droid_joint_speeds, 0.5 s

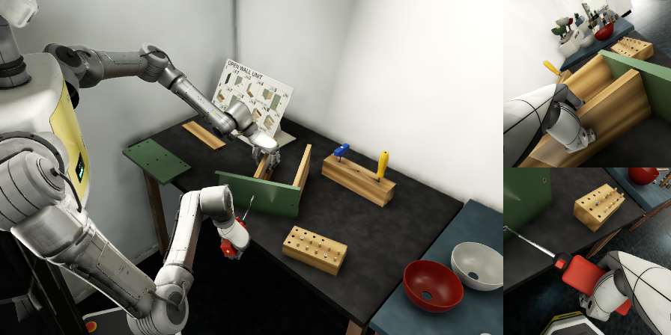R joints 24 13 -61 99 14 -96 106, 467 19 771, -29 32 -90, 74 -52 -42, 0, tips 17 39 130, 22 57 131, 6 49 130, -11 56 129. L joints 48 60 -80 91 50 -22 28, 675 295 843, 5 -2 -100, -82 57 -5, 10, tips 16 -32 134, 27 -57 136, 6 -57 135, -11 -57 132. Torso joints 823. Base. Camera 313 -802 1736, 21 76 -61, 96 -26 0

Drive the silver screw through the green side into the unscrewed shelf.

[0.01, -0.02, 0.01, -0.01, 0.00, -0.01, 0.00, 1.00, 0.000, 0.000, 0.000, 0.000, 0.000, 0.000, 0.000, 0.000, 0.000, 0.000, 0.000, 0.000, 0.00, 0.00, 0.00, 0.00, 0.00, 0.00, 0.00, 1.00, 0.000, 0.000, 0.000, 0.000, 0.000, 0.000, 0.000, 0.000, 0.000, 0.000, 0.000, 0.000, 0.000, 0.000, 0.000, 0.000]
